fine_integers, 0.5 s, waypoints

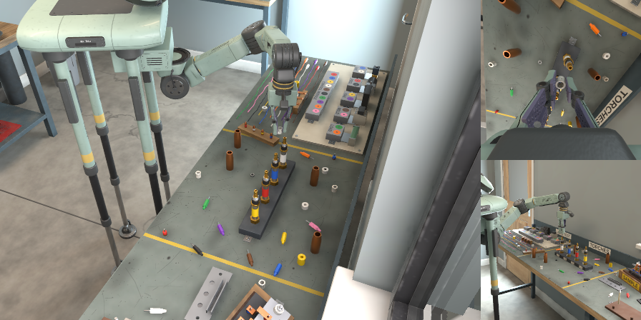R 574 -380 1056, 0 0 -100, 100 -10 0, 16. Base. Camera 365 -1485 1854, 6 76 -64, 100 -8 0
57430,-38039,105584,-23205,-21081,-2,1586,0,0,0

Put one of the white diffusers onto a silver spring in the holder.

55559,-44791,106424,-23277,-21152,3,1119,1,-19,-1
